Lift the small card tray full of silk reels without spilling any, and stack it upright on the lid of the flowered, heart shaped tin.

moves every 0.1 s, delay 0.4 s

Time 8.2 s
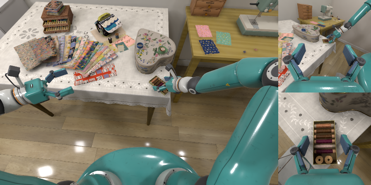C560 R528652353451570552573500569081e575551288 L435598320587507549550488414096e405539248

hold
hold
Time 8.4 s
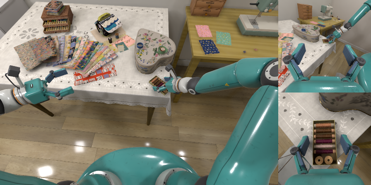C560 R528653353451570552573500569081e575551288 L435598320587507549550488414096e405539248

hold
hold
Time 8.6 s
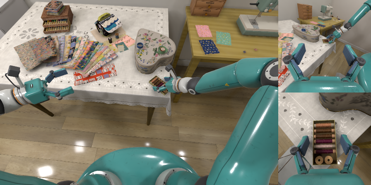C560 R528653353451570552573500569081e575551288 L435598320587507549550488414096e405539248

hold
hold
